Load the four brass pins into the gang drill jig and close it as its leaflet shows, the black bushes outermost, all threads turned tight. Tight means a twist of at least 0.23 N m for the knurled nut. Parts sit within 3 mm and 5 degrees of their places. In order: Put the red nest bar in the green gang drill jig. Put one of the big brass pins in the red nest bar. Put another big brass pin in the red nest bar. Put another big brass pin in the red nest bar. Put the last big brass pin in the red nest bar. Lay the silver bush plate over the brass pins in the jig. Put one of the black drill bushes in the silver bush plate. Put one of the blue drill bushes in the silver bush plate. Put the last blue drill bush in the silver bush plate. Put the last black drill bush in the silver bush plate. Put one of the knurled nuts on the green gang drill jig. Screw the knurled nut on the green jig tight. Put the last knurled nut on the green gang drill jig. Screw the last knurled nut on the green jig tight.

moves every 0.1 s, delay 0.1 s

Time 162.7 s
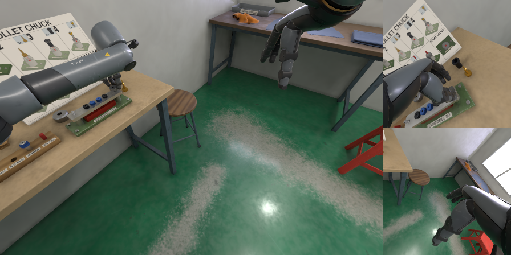C546 R545550340500600499506501600096t517487622i529606623m506607625r482607621e611544278 L417597394500600500581500442037t520483625i526430625m506429625r487460567e393556298

R497499500 L510500475t496494499e489496490
L528501506
L530501532t500499500
L513501537
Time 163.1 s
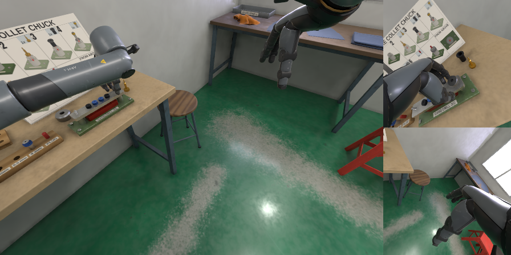C546 R544550341501600499506500600096t517487622i529606623m506607625r482607621e612545280 L422597392500600500582500443034t516477624i526424625m506429625r487460567e393556298

R503501500 L491500525
L474499495
L471499469
R497498498 L488500463e471494474
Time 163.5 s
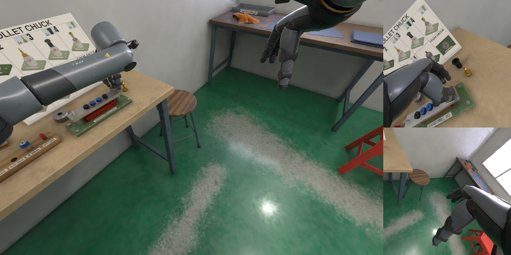C546 R545551340500600499506501600096t517487622i529606623m506607625r482607621e611545278 L418597396500600500581500442035t521481625i526429625m506429625r487460567e397557301

R497499500 L510500475t496494499
L528501505
L530501532
R503501502 L513500537
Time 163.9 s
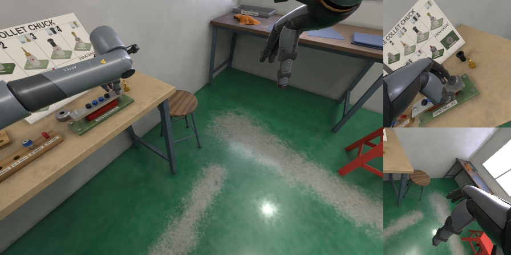C546 R544550341501600500506500600096t517487622i529606623m506607625r482607621e612545280 L422597392500600500582500443034t517477624i526424625m506429625r487460567e393556298

R504501500 L491500525
L474499495
R498498497 L471499469e466493471
R496498498 L488500463
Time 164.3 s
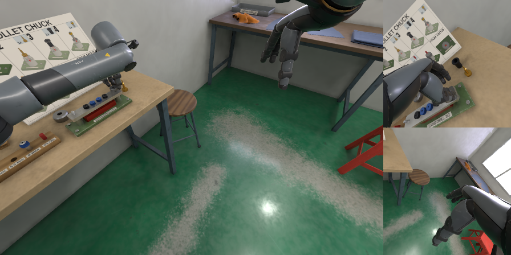C546 R545550340500600499506501600096t517487622i529606623m506607625r482607621e611544278 L417597394500600500581500442037t520483624i526429625m506429625r487460567e393555298

L510500475
L528502506
L530501532
L514501537
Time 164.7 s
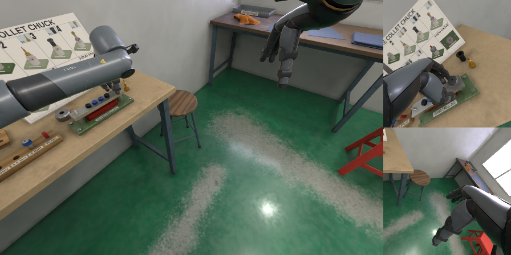C546 R544549341501600500506500600096t517487622i529606623m506607625r482607621e612544280 L422597392500600500582500443034t517477624i526424625m506429625r487460567e393556298

R503501501 L491500525
R502499498 L473499496
R499498497 L471499469e466493471
R496499498 L489500463e472494475
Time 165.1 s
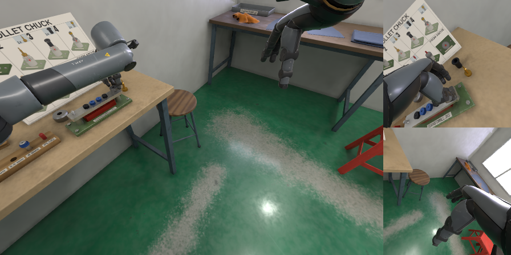C546 R545550340500600499506501600096t517487622i529606623m506607625r482607621e611544278 L418597397500600500581500442035t521481624i526429625m506429625r487460567e397556301

L509500474e488499488
R498500502 L527501505e514504513
L529502532e532504528
R503501502 L514500537e529501524
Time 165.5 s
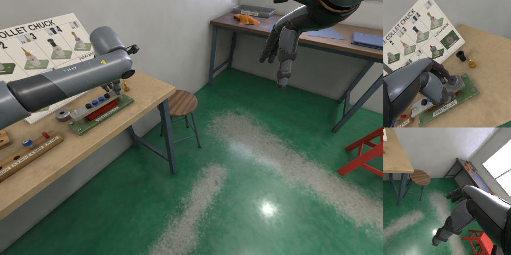C546 R544550341501600500506500600096t517487622i529606623m506607625r482607621e612545280 L422597392500600500582500443034t517477624i526424625m506429625r487460567e393556298

R504502500 L491500525
R502499498 L474499495
L471499469
R497498498 L488500463
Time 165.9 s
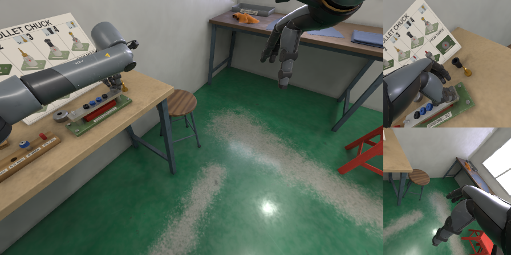C546 R545550340500600499506501600096t517487622i529606623m506607625r482607621e611544278 L417597394500600500581500442037t520483624i526429625m506429625r487460567e393556298

R496499499 L510501475
L528501506
L530501532e532501528
R504501502 L513500537
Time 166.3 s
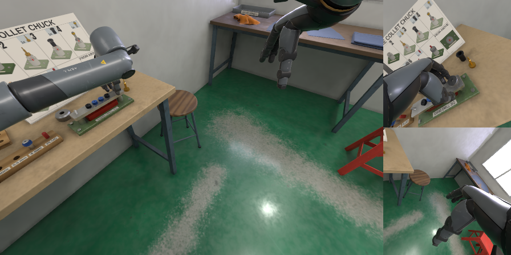C546 R544550341501600499506500600096t517487622i529606623m506607625r482607621e611544279 L424597394500600500582500443035t517477624i526426625m506427625r487460567e397556301

L491499525
R502499498 L474499496
L471499470
R497499498 L488500463
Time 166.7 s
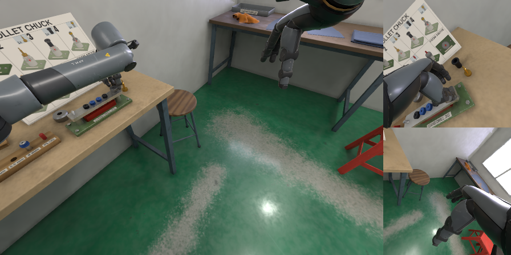C546 R545550340500600499506501600096t517487622i529606623m506607625r482607621e611544278 L417597394500600500581500442038t520483624i526429625m506429625r487460567e393556298

R496499500 L510501475
L527501505
L530501531
R503502501 L514500537
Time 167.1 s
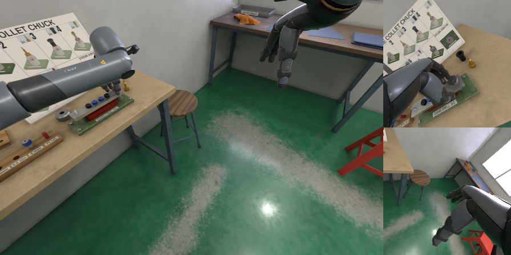C546 R544550341501600499506500600096t517487622i529606623m506607625r482607621e611544280 L422597392500600500582500443034t517477624i526424625m506429625r487460567e393556298

R504501500 L491500526e513496510
L474499496
L471498469
R496499498 L488500463
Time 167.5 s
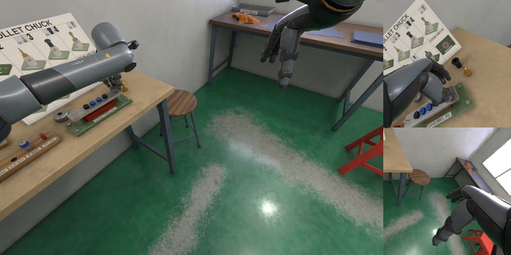C546 R545550340500600499506501600096t517487622i529606623m506607625r482607621e611544278 L418598396500600500581500441035t521481624i526429625m506429625r487460567e397556301

R497499499 L510501475
R499500501 L527501506
L530501532
L513500537
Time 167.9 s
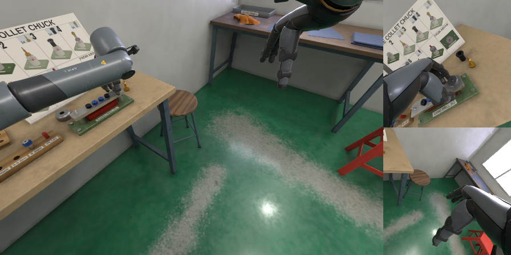C546 R544550341501600500506500600096t517487622i529606623m506607625r482607621e612544279 L422598392500600500582500443034t517477624i526424625m506429625r487460567e393556298

R504501500 L491500525
L473499495e485494489
R498498498 L469499471
R496498499 L476499472
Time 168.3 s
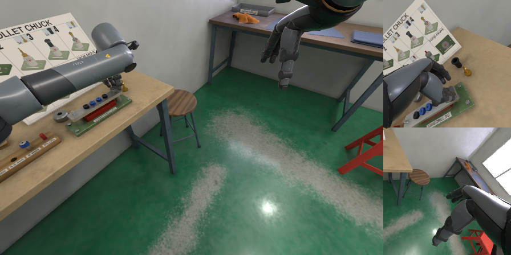C546 R545550340500600499507501600096t517487622i529606623m506607625r482607621e611544278 L418598396500600500581500441036t521481624i526429625m506429625r487460567e397556301

L484500487t496493499
Lt499496499
Lt500499500
L503499501
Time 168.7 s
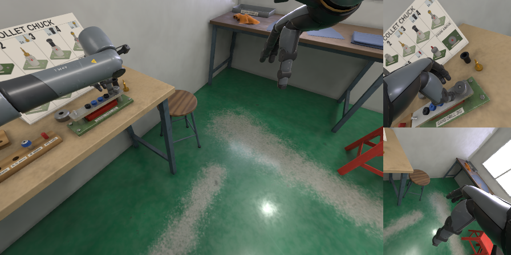C546 R544550341501600499506501600096t517487622i529606623m506607625r482607621e611544279 L413598391500600500581500442031t517477623i526429625m506429625r487460567e391555295

hold
R500499498 L507500495
L520501487
L529500496
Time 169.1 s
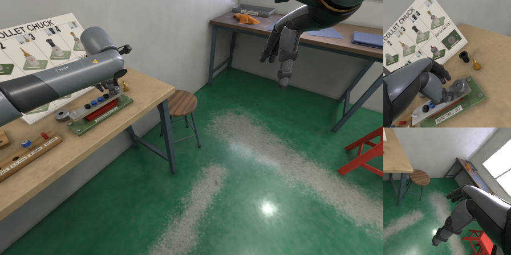C546 R545550340501600499506501600096t517487622i529606623m506607625r482607621e611544279 L416598390500600500581500442031t517477624i526429625m506429625r487460567e391555295

L532499520
L522500535
L500501533i499508499
R503501501 L480500512m500505499
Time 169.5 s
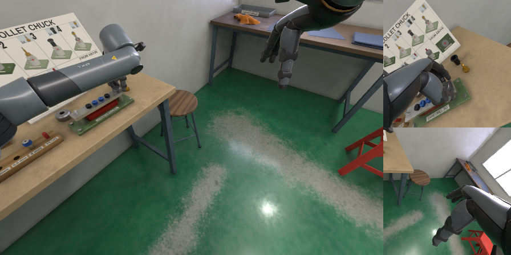C546 R545550340501600499507501600096t517487622i529606623m506607625r482607621e611544278 L424598399500600499582500442032t517477624i526429625m506428625r487460567e401557303

L468498480i500501500e471494476
R497498497 L477499463i500499500e465492469
R496498498 L499500465t496497499i500499500
R497500501 L519501489t497495499
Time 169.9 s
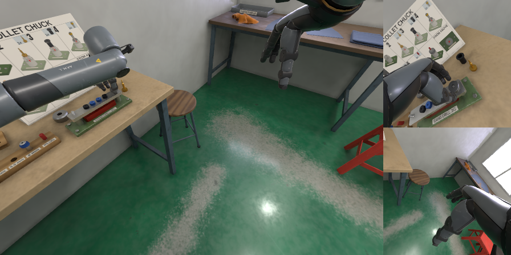C546 R545550340500600499506501600096t517487622i529606623m506607625r482607621e611544279 L416598391500600500582500442033t518479624i526430625m506430625r487460567e392555297

L530501521t499499500
R503502502 L523501537
R504501501 L502501533i499506500
R503500498 L481499511i500502500
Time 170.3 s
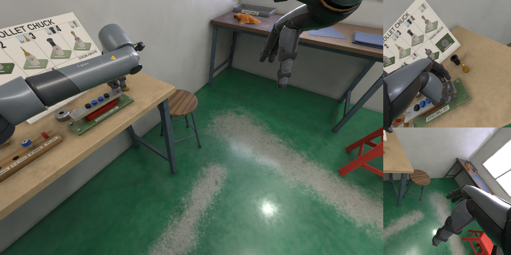C546 R544550340501600499506501600096t517487622i529606623m506607625r482607621e611544278 L423598399500600499581500442032t516478624i526429625m506429625r487460567e400557303

L469498480
R497498498 L479499464e467494472
R497498499 L498501466t496496499e478493479
R497500500 L520501489t498495499
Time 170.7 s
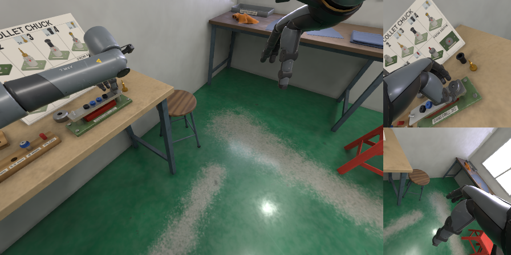C546 R545550340500600499506501600096t517487622i529606623m506607625r482607621e611545279 L416598391500600500582500442034t517480624i526430625m506430625r487460567e392556297

L531501520t500498500
R503501502 L522500537
R504501502 L502500534
R504500499 L482499511
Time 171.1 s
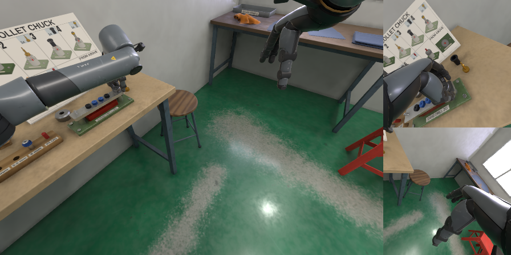C546 R544550340501600499507501600096t517487622i529606623m506607625r482607621e611544278 L423599399500600499581500442031t517477624i526429625m506429625r487460567e400557303

L469499479t500501500
R496498498 L478499464
L498500466t496498499e479495481
R497500500 L519500489t497495499e501498502
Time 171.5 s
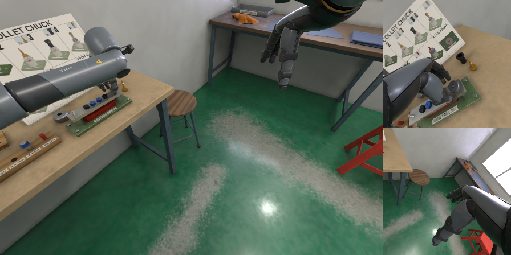C546 R545550341500600499506501600096t517487622i529606623m506607625r482607621e611545279 L416598391500600500582500442034t518480624i526429625m506430625r487460567e392556297

R500501502 L531501520t499498500e525502523
R503501502 L523501536
L502500534
R503501499 L481499511
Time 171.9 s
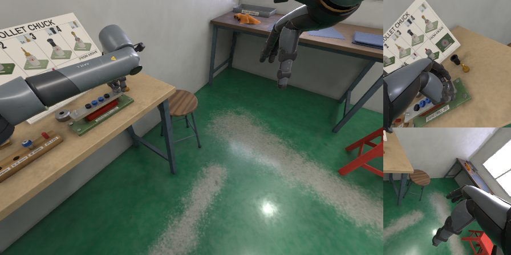C546 R544550340501600499506501600096t517487622i529606623m506607625r482607621e611544279 L424599398500600499581500442033t517477624i526429625m506428625r487460567e398556301

L469498479
L479499472
R497498498 L499500487t496497499
R497499501 L512500502t496493498
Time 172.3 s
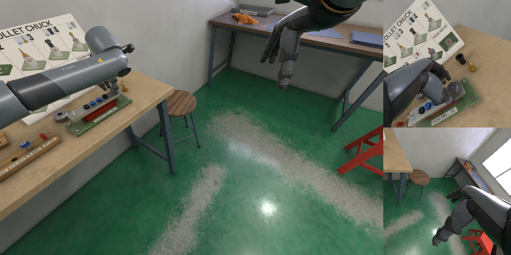C546 R545550340500600499506501600096t517487622i529606623m506607625r482607621e611545279 L416598393500600500582500442035t518481625i526429625m506430625r487460567e393556298

L511501506
R502501501 L505501503t499499500
hold
Lt501500500
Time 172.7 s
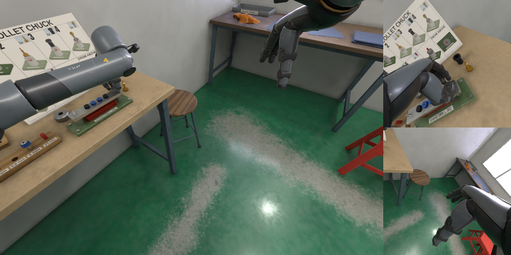C546 R544550340500600499506501600096t517487622i529606623m506607625r482607621e611544279 L420598394500600500581500442031t516477623i526429625m506430625r487460567e395557299

L500500500500501500500t501495500i500505500m500505500
R501501501 L502500502500502500500
L503500501500503500500t501500500i500505500m500505500
L501500500500503500500i500505500m500505500
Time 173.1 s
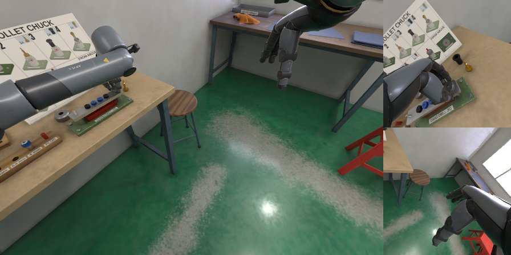C546 R545550340501600499507501600096t517487622i529606623m506607625r482607621e611544279 L421598394500600500580500440025t516475624i525433625m506434625r487460567e395557299

L500500500500504500500t501499500i500501500m500501500
L500500500500505500500t501487497i500505498m500506497r500500498
L501500499500506500500t502476493i499510496m500510495r500500497
L501500499500508500500t502475492i499512496m500511495
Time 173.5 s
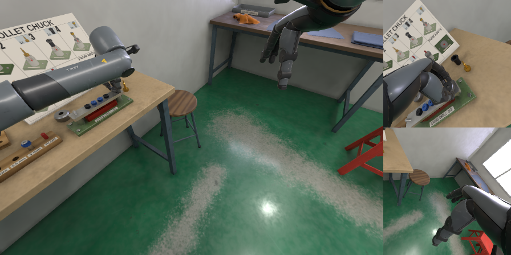C546 R545550340501600499506501600096t517487622i529606623m506607625r482607621e611544279 L420598394500600500575500434022t518474623i525435624m506435624r487460565e393557298

L500499500500510500500t501480494i499511497m500510496r500500497
L500499500500512500500t501478493i499512496m500511495r500500497
L500499500500513500500t501475492i499514496m500512495r500500497e491493490
L500499500500514500500t501473491r500500497
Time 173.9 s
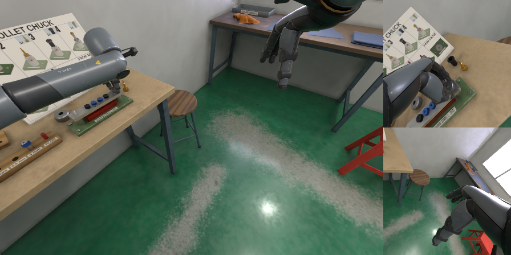C546 R545550340501600499506501600096t517487622i529606623m506607625r482607621e611544279 L420598394499600500563500423021t519473623i525435624m506436624r487460562e390555295

L501499500500512500500t500473491r500500497
L501499500501508500500
L500499500501505500500r500499498
L500499500500504500500
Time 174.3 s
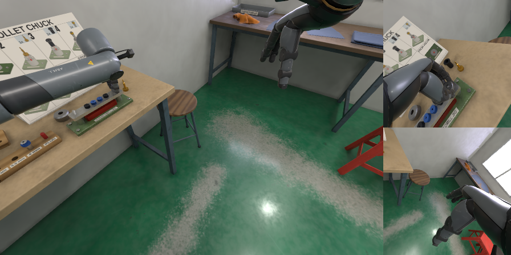C546 R545550340501600499506501600096t517487622i529606623m506607625r482607621e611544279 L421598394499600500553501415021t519473623i525435624m506436624r487460559e388554293

L500499500500504500500
L500499500500504500500t498474491r500499499
L500499500500505500500
L500499500500505500500
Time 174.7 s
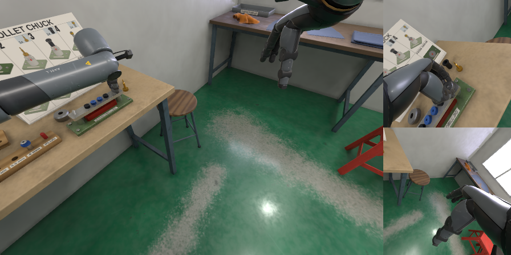C546 R545550340501600499506501600096t517487622i529606623m506607625r482607621e611544279 L421598394499600500548500412021t519473623i525435624m506436624r487458557e387554292

L500499500500505500500r500499499
L500499500500504500500
L500499500500504500500
L500499500500504500500
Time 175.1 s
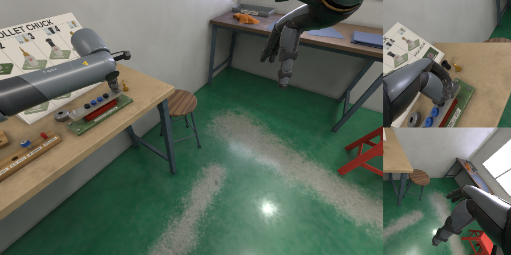C546 R545550340501600499506501600096t517487622i529606623m506607625r482607621e611544279 L421598394499600500544500410021t518473623i525435625m506436624r486457557e387554291

L500499500500507500500
L500499500500510500500
L501499500500512500500
L501499500500513500500
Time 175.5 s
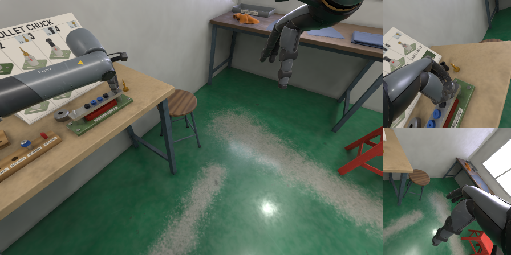C546 R545550340501600499506501600096t517487622i529606623m506607625r482607621e611544279 L420598394499600500533500406020t518473623i525435625m506437624r486457557e386553290

L501499500500512500500
L501499500500509500500
L501499501501506500500t499474490i499515495m500510496
L502499501501505500500
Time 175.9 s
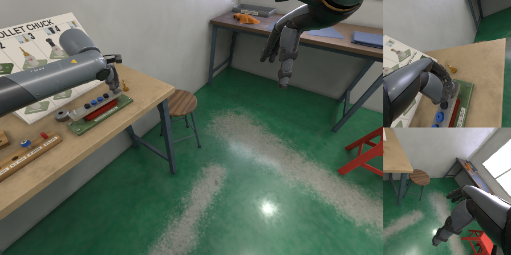C546 R545550340501600499506501600096t517487622i529606623m506607625r482607621e611544279 L420598394499600500519500402020t518473623i525435625m506437624r486457557e384553288

L502499501500506500500
L502499501500506500500
L502499501500506500500
R501500500 L502499501500506500500
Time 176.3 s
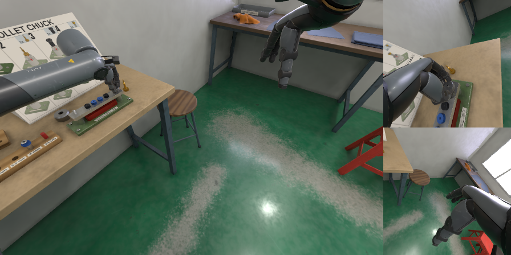C546 R545550340501600499506501600096t517487622i529606623m506607625r482607621e611544279 L421598394499600500512500401020t518473623i525435625m506437624r486457557e384553287

L502499501500506500500
L502499500500506499500
L502499500500506499500
L502499501500506500500
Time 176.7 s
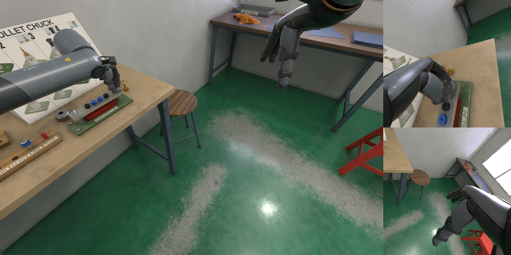C546 R545550340501600499506501600096t517487622i529606623m506607625r482607621e611544279 L421598394500600500504500400020t518473623i525435625m506437624r486457557e383553286

L502499501500507500500
L501500500500499500500t497473490i499514495
hold
hold
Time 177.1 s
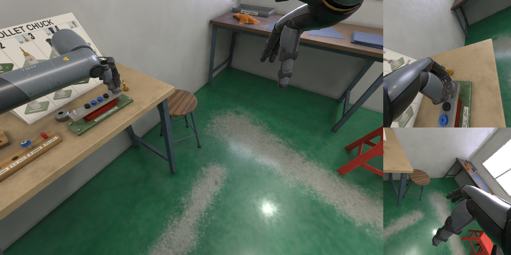C546 R545550340501600499506501600096t517487622i529606623m506607625r482607621e611544279 L420598394500600500503500400020t518473623i525435624m506437624r486457557e383553286

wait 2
Lt498482494i499509497m500507497
Lt499496499i500502499m500502499
Lt500501500i500499500m500499500
Lt500501500i500499500m500499500
Lt499501500i500498500m500498500
Lt499502500i500497500m500498500
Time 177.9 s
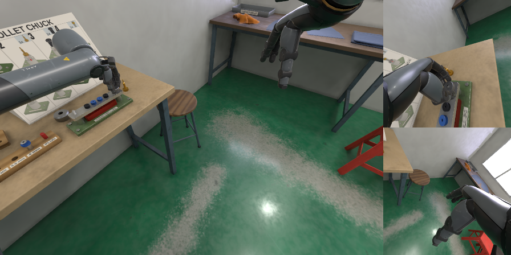C546 R545550340501600499506501600096t517487622i529606623m506607625r482607621e611544279 L421598394500600500503500400025t518475623i525434624m506435624r486457557e383553286

Lt499506500i501493500m500492500r500501502
Lt499507500m500490500r500501505
Lt499504500m500492500r500501505
Lt500501500m500498500r500501505
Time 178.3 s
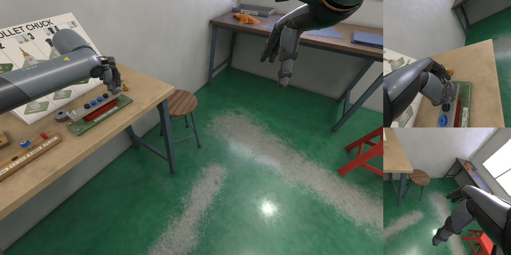C546 R545550340501600499506501600096t517487622i529606623m506607625r482607621e611544279 L421598394500600500503500400036t517480623i526428624m506428624r487458559e383553286

Lt500499500r500501505
Lr500501505
hold
hold
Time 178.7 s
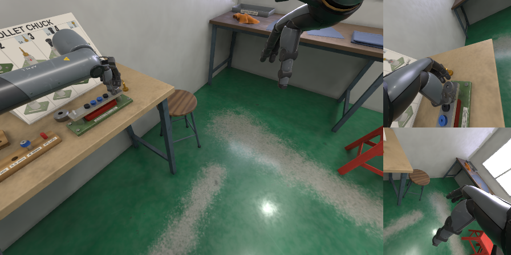C546 R545550340501600499506501600096t517487622i529606623m506607625r482607621e611544279 L421598394500600500503500400038t517481623i526426624m506426624r487460565e383553286

L500486499
L500471498t500502500i500498500m500498500
L501458492500498500500
L502453483500496499500
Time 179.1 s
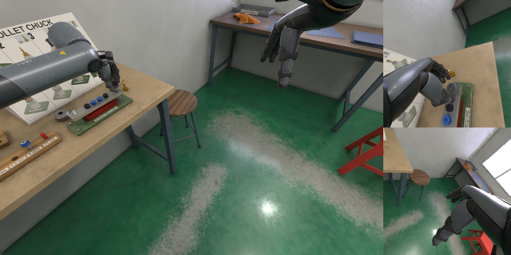C546 R545550340501600499506501600096t517487622i529606623m506607625r482607621e611544279 L421592394500600500503500400039t517481623i526426624m506426624r487460567e383551286

L502457469500493499500
L503466457500490500500
L503471451499489500500
L503475452499489500500
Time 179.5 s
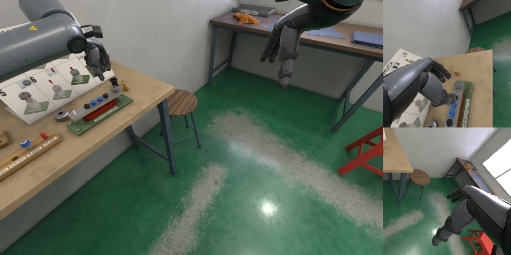C546 R545550340500600499506501600096t517487622i529606623m506607625r482607621e611544279 L421574382500600501513501401042t517482623i526424624m506424624r487460567e379543278

L503481460499490500500
L503487471499493500500
L502493485
L500498496
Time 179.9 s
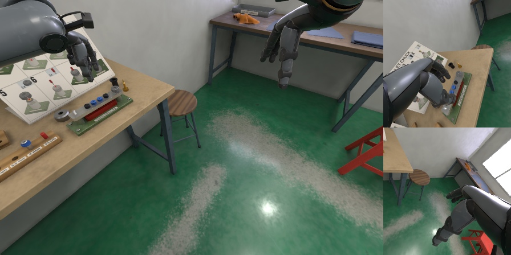C546 R545550340500600499506501600096t517487622i529606623m506607625r482607621e611544279 L423565365500600501527501404042t517482623i526424624m506424624r487460567e376536267

hold
L500500500499500500500
hold
L500500500
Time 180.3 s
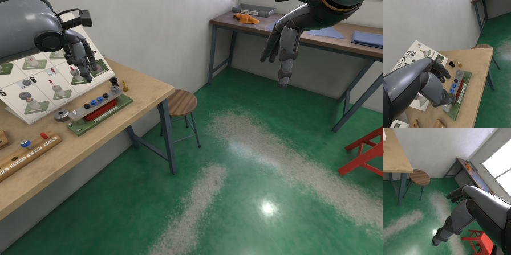C546 R545550340501600499506501600096t517487622i529606623m506607625r482607621e611544279 L423565364500600500528500404042t517482623i526424624m506424624r487460567e376536266

hold
B500500496
B500500487
B500500476
